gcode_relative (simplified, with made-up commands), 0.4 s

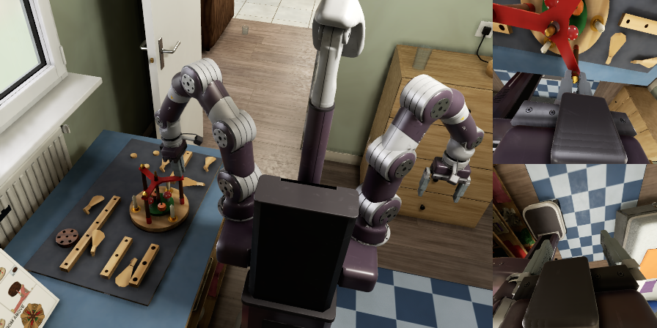R 226 -378 305, 0 0 -100, 0 -100 0, 94. L 235 461 194, 0 -12 -99, 100 -6 0, 14. Base. Camera -796 49 1166, 75 13 -65, 21 -98 5

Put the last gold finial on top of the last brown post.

T2 G91 G1 X0.0 Y-0.1 Z-8.6 A0.0 B0.0 C0.0 S0.0
